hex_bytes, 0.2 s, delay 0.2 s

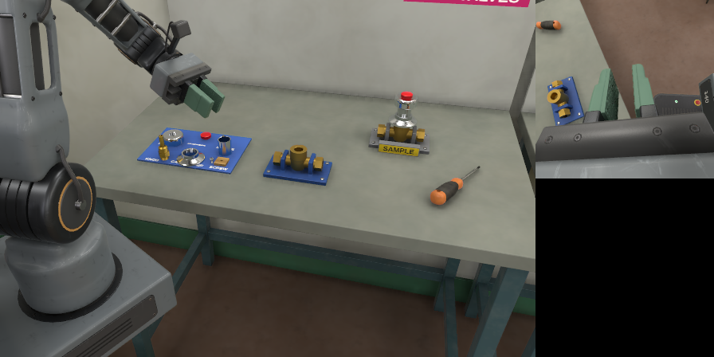R -110 367 760, 73 43 -54, -56 -8 -82, 20. Base. Camera 1430, -1 57 82, 100 2 0

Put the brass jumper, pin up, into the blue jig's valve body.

67463573B8F077B794C96800800800
